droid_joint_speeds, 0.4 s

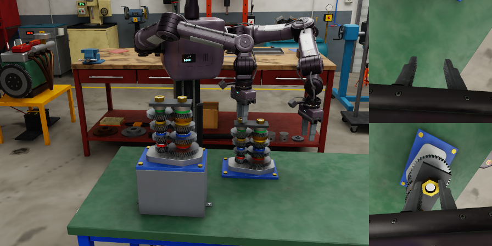R joints 110 -12 -113 67 -72 28 68, 492 109 226, 0 0 -100, -98 -21 0, 26. L joints 108 52 -128 83 -67 13 -150, 526 378 141, 0 -1 -100, -100 -1 0, 46. Torso joints 778. Base. Camera 1747 -346 719, -92 16 -36, 18 98 -2

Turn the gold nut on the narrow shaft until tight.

[0.01, -0.01, -0.01, -0.01, 0.01, 0.02, 2.18, 1.00, 0.00, 0.00, 0.00, 0.00, 0.00, 0.00, 0.00, 0.58, -0.001, 0.000, 0.000, 0.000]
